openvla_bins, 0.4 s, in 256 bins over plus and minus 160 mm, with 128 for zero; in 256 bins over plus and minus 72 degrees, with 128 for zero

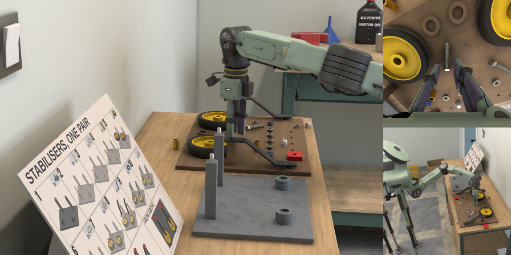R 115 5 1655, -1 95 30, 50 -26 83, 30. Base. Camera 551, 0 -95 -30

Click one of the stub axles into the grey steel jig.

127 137 131 128 128 128 65 128 128 128
